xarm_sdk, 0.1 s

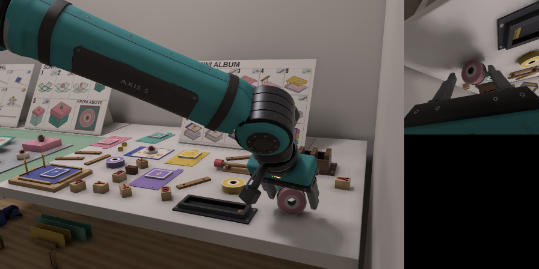R 752 -249 39, 54 24 -81, -39 92 2, 74. Base. Camera 280 -690 345, 51 82 -27, 84 -54 -5
arm.set_servo_cartesian([752.0, -248.6, 38.8, 178.5, 36.0, -158.0])
arm.set_gripper_position(569)
base.move(0.0, 0.0, 0.0)

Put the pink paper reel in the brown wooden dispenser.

arm.set_servo_cartesian([752.8, -247.3, 47.4, 179.0, 27.4, -173.8])
arm.set_gripper_position(546)
